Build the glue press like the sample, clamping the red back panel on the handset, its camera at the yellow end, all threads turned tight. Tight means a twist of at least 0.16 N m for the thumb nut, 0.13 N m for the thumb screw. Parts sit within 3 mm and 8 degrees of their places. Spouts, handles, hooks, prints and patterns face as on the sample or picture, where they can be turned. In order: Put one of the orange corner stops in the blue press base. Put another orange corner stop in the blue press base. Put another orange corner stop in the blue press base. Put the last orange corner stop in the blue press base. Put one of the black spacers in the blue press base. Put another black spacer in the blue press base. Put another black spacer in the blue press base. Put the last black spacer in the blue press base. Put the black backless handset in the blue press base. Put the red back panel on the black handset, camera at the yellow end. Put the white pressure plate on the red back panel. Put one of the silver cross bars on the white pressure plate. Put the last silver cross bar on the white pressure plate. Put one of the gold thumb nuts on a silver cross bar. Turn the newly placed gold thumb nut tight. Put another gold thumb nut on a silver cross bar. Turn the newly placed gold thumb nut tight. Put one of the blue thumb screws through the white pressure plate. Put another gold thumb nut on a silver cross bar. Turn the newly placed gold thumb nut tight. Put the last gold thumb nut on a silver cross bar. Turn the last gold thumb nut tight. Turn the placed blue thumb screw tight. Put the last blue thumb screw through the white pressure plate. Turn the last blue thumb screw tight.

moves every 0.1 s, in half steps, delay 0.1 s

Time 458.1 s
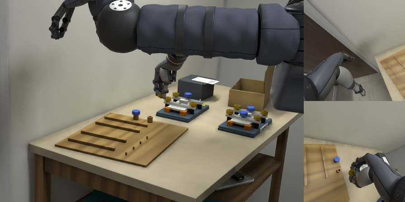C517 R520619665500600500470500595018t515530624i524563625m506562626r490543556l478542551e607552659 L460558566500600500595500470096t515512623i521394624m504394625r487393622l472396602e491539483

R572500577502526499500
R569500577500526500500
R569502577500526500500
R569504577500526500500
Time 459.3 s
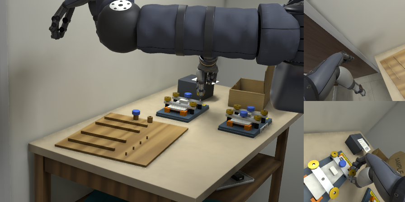C517 R554629702500600500512500599018t515530624i524563625m506562626r490543556l478542551e621544659 L460559566500600500595500470096t515512623i521394624m504394625r487393622l472396602e491539483

R500502500
hold
hold
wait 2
R502498499
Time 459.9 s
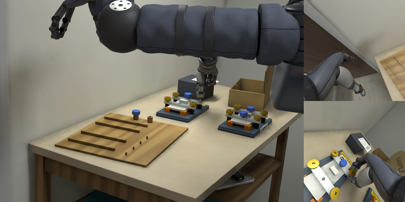C517 R554629702500600500512500599018t515530624i524563625m506562626r490543556l478542551e621544659 L461558566500600500595500470096t515512623i521394624m504394625r487393622l472396602e490539483

R502498499502502499500
R502500496503502498500
R499502496
R502504499
R500506500
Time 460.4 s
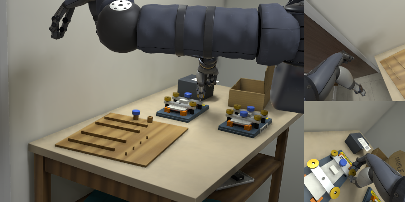C517 R554630702501600501512498599018t515530624i524563625m506562626r490543556l478542551e621545659 L461558566500600500595500470096t515512623i521394624m504394625r487393622l472396602e490539483

R500510500
R500510500
R502510499
hold
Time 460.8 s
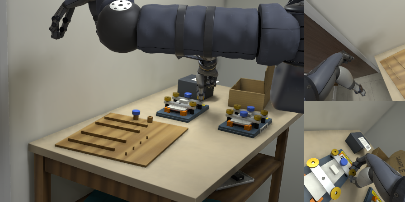C517 R554632702501600501512498599018t515530624i524563625m506561626r490543556l478542551e620546659 L461558566500600500595500470096t515512623i521394624m504394625r487393622l472396602e490539483

Rt501510498m500494497
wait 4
R500502500
hold
hold
R500504500
hold
hold
